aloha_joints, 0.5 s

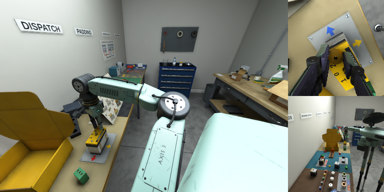R joints 81 111 -79 104 113 -95 112, 649 -195 122, 0 0 -100, -100 -7 0, 24. Torso joints 620. Base. Camera 215 -68 525, 57 -65 -50, -75 -66 0
[1.407, 1.938, -1.383, 1.813, 1.974, -1.656, 1.957, 0.20, 0.620, 0.000, 0.000, 0.000]

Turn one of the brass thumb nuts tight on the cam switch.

[1.376, 1.821, -1.295, 1.808, 1.887, -1.769, 1.022, 0.32, 0.620, 0.000, 0.000, 0.000]
